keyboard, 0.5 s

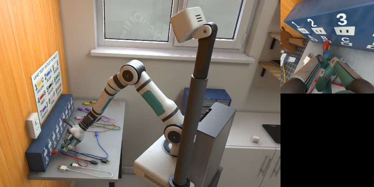R -393 891 960, -66 56 -51, 36 82 44, 22, tips 0 24 109, -22 9 81, 15 20 147, 4 -8 129, -24 -7 146. Base. Camera 944, 3 48 88, 100 -5 0

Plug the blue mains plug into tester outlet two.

> a1 f7 s3 z7
